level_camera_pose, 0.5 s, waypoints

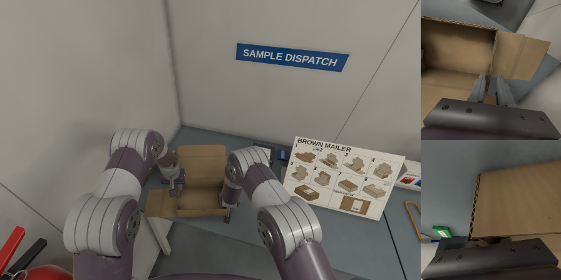R 82 847 505, 5 83 55, -100 8 -4, 19. L -149 768 500, 2 99 14, -100 2 1, 26. Base. Camera 873, 0 69 72, 100 0 0
R521712376505583555400508496019 L463692375502599514400502501026 B500500500

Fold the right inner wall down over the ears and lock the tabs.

R520715376500582557400502498011
